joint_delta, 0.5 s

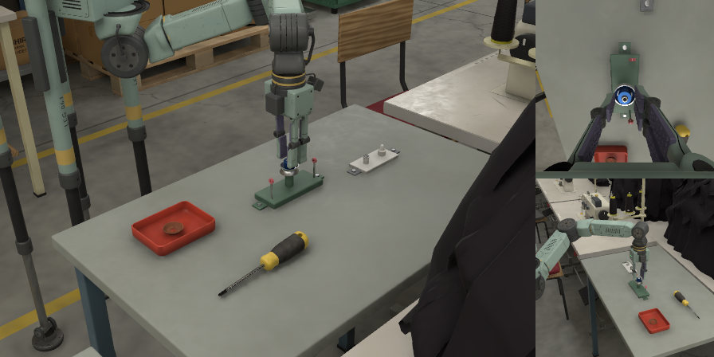R joints -30 108 85 91 72 95 -132, 731 -167 90, 0 0 -100, 93 -37 0, 31. Torso joints 561. Base. Camera 1233 -1251 725, -39 77 -50, 90 44 -2

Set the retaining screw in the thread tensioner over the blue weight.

R471510491439496527551500 B500500500
